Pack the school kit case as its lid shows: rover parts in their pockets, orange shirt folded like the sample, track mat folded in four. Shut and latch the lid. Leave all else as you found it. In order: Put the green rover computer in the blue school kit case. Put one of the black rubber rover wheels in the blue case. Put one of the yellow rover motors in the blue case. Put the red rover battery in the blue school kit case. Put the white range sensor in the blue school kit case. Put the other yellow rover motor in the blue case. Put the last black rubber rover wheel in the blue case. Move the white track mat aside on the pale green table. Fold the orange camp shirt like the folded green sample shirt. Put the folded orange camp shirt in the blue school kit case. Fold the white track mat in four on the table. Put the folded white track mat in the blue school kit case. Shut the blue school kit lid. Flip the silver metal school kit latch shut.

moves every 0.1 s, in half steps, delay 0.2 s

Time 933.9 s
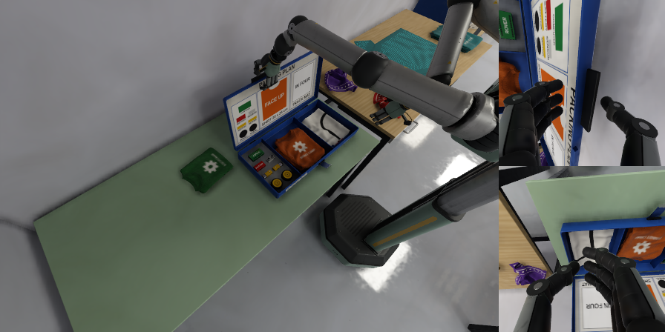C558 R664701452472591532425500434005t500488645i523510646m500510646r477510647e689580477 L519669477470589534441455567057t500538645i523464646m500464646r477464646e592599397

hold
hold
L510498497t500497500i500503500m500503500r500503500
Lt500493500i500507500m500507500r500507500
L509498494t500490500i500510500m500510500r500510500
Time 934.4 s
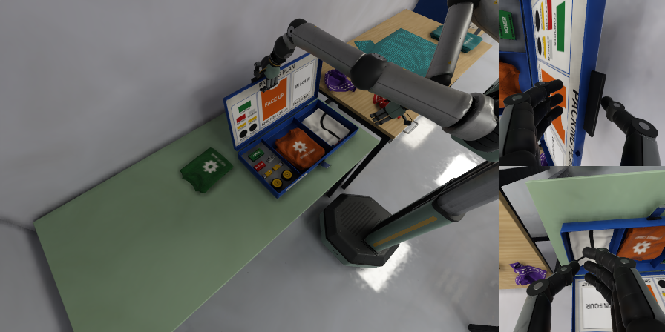C558 R664701452472591532425500434005t500488645i523510646m500510646r477510647e689580477 L519670477470589534441455567057t500538645i523464646m500464646r477464646e591599396

L509498494t500498500i500501500m500501500r500501500
L509498494t500494499i500502500m500502500r500502500
L509498494t500498500i500502500m500502500r500502500
L509500494t500500501i500505500m500505500r500505500
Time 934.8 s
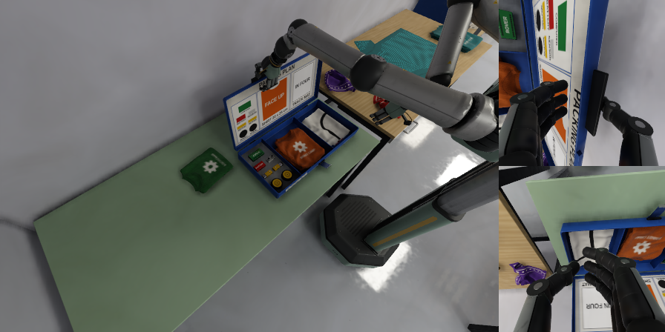C558 R664701452472591532425500434005t500488645i523510646m500510646r477510647e689580477 L519670476470589534441455567043t500531645i523471646m500471646r477471646e590599395

L511500496500502500500t500499500i500499500m500500501r500499500
L511500496t500495499i500500499m500500499r500500499
L510500493r500500499
L513498490t500493499i500502500m500501500r500502500
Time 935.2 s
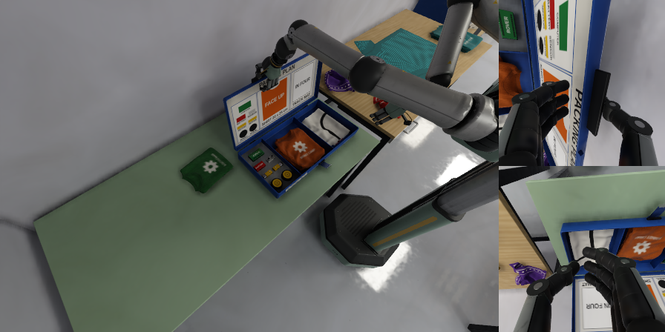C558 R664701453472591532425500434005t500488645i523510646m500510646r477510647e689580477 L520670476470589534442455567042t500532645i523472646m500472647r477472646e589599392

L514498488502500501500t500494499m500501500
L514498488t500494499i500502500m500502500r500502500
L514496485t500494499i500503500m500503500r500503500
L515494486502500501500i500503500m500503500
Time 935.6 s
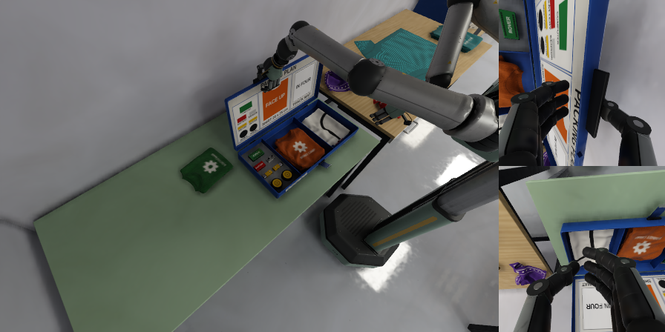C558 R664701453472591532425500434005t500488645i523510646m500510646r477510647e689580477 L522670474470589535442454567036t500527644i523473646m500473646r477473646e587598387

L515494486t500497500
L518496483502500501500t500497499m500502500r500502500
L520496480t500497499i500501500
L523494480502500501500t500495499i500502500m500503500r500502500
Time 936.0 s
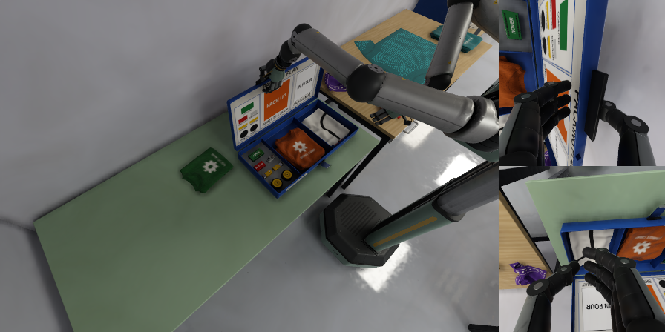C558 R664701452472591532425500434005t500488645i523510646m500510646r477510647e689580477 L524670471469588536442453567030t500524644i523476646m500476646r477476646e584598380

L523494480i500502500r500502500
L521496479i500502500r500502500
L521496479502500501500t500496500i500503500m500502500r500502500
L522496481m500502500r500502500
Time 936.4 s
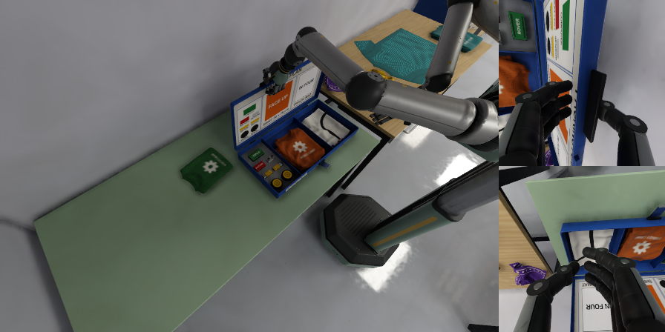C558 R664701452472591532425500434005t500488645i523510646m500510646r477510647e689580477 L528669467469588536442452566024t500521644i523478646m500479646r477478646e582598372

L519496484i500502500m500502500r500502500
L516498485t500497499i500502500m500502500r500503500
L516498485500500503500t500497499i500502500m500502500
L518498483t500497499i500502500m500502500r500502500
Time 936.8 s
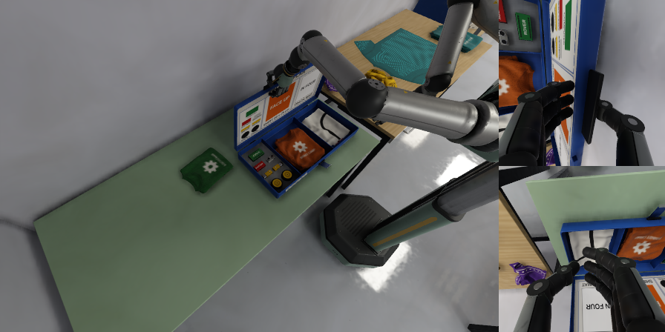C558 R664701452472591532425500434005t500488645i523510646m500510646r477510647e689580477 L532669463468587537443451566020t500518644i523481646m500481646r477480646e581598366

L518498483t500503502i500499501m500499501r500499501e499494484
L516498485t500505502
L516498485502500501500t500505502
L516500485
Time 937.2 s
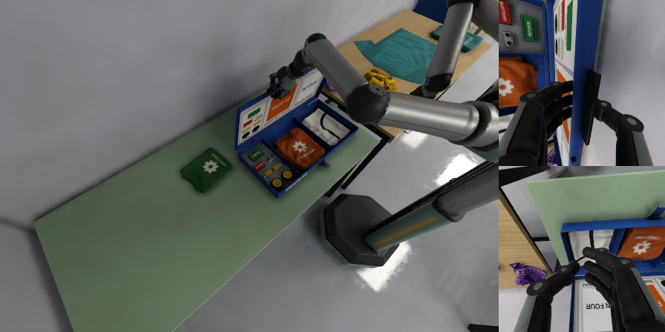C558 R664701452472591532425500434005t500488645i523510646m500510646r477510647e689580477 L534669460467587537443450565019t500518644i523482646m500482646r477482646e580598361

L515502486t500502501
L514502488
L515502486
L515500486t500499500
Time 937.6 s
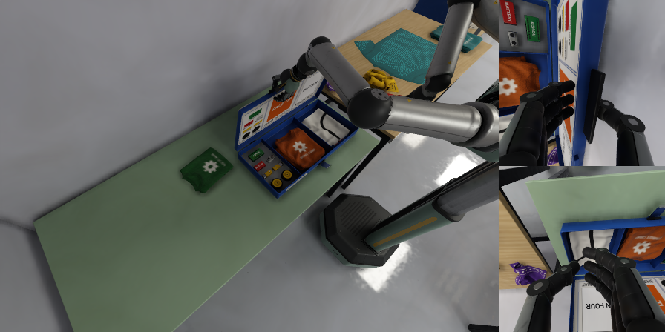C558 R664701452472591532425500434005t500488645i523510646m500510646r477510647e689580477 L537670457467586538443450565024t500523646i523481647m500481647r477481647e580598357

L515500486t500499499
L515500486t500498499
L515502486t500499499i500499500m500499500r500499500
L514502488t500503500i500495500m500495500r500495500
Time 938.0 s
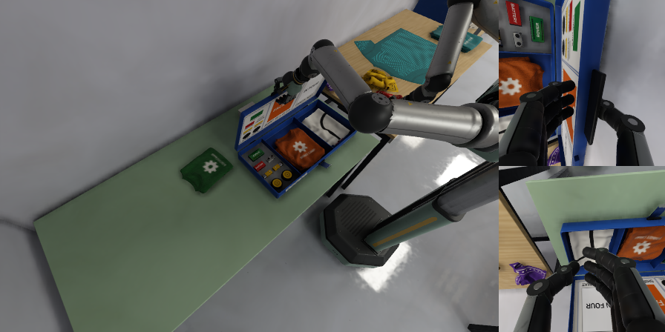C558 R664701452472591532425500434005t500488645i523510646m500510646r477510647e689580477 L540671454467586538443450565024t500522646i523481647m500481647r477481647e580599354

L514500488t500504500
L514500488502500501500
L514500488
L514500488
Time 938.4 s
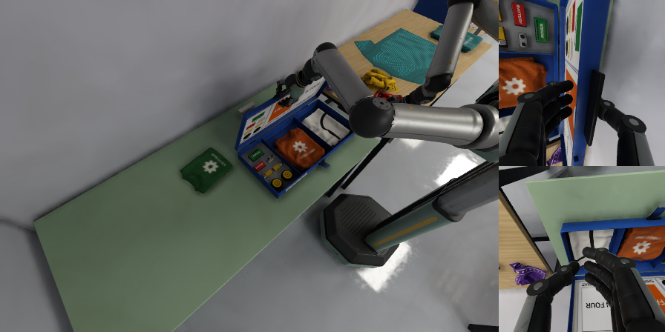C558 R664701452472591532425500434005t500488645i523510646m500510646r477510647e689580477 L542671451467586538443449565030t500524645i523477647m500477647r477477647e580599350

L513500490502500501500
L509500494
hold
hold
